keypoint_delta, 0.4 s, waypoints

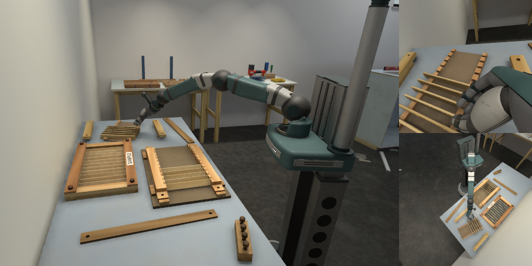R -334 525 1425, -67 68 -29, -10 31 95, 14, tips 15 33 124, 21 61 126, 4 61 126. Base. Camera 617, 2 37 93, 100 -5 0

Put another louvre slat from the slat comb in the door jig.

R498502501501497494500501502t500500500i500499500m500500500 B577498468
